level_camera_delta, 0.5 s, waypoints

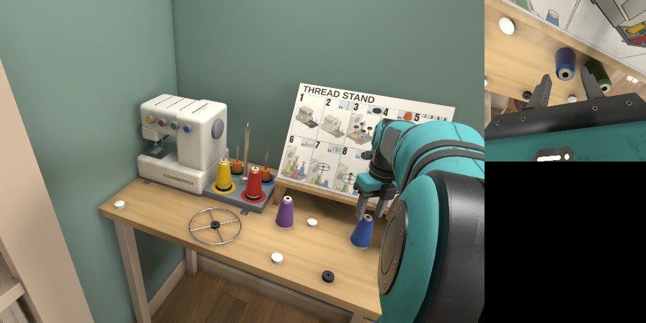R 363 523 629, 0 100 0, 97 0 25, 51. Base. Camera 632, 2 51 86, 100 -4 0

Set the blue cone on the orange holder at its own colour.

R500525500 B500500500
